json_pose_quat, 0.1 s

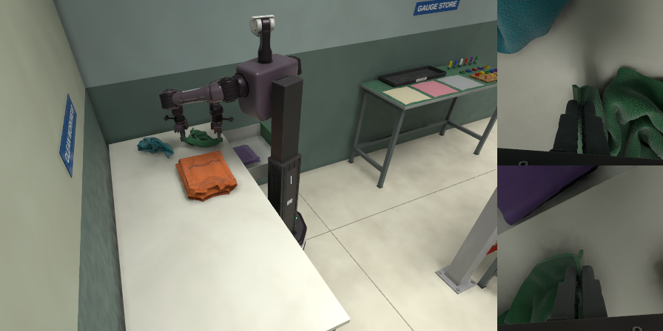R 357 122 878, 6 -5 -100, -79 61 -8, 4. L 522 291 878, 6 -6 -100, 56 -82 8, 4. Base. Camera -1081 1055 1921, 62 -51 -60, -65 -76 -3
{"right": {"position": [0.357, 0.122, 0.878], "rotation": [0.018, -0.439, 0.898, -0.038], "gripper": 0.004}, "left": {"position": [0.522, 0.291, 0.878], "rotation": [0.038, 0.955, 0.294, 0.018], "gripper": 0.004}, "base": [0.000, 0.000, 0.000]}

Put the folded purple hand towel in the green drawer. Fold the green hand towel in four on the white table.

{"right": {"position": [0.362, 0.115, 0.912], "rotation": [0.024, -0.408, 0.911, -0.059], "gripper": 0.002}, "left": {"position": [0.529, 0.289, 0.913], "rotation": [0.059, 0.931, 0.358, 0.025], "gripper": 0.002}}
